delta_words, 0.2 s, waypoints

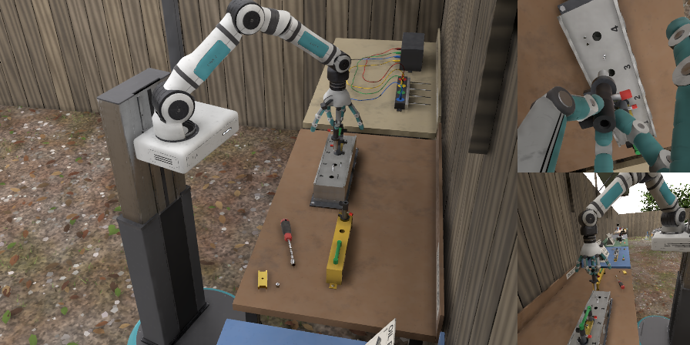R 243 1056 1893, 0 100 0, -1 0 100, 15, tips 0 -14 146, 89 -29 145, 10 13 147, -10 13 146, -89 -29 145. Base. Camera 1346, -3 55 83, 100 5 0

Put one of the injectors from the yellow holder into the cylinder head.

R right 2 down 60 away 32 tipaway 1 ccw 3 close 15t500522485i500500500m486481486r514480485l500500500
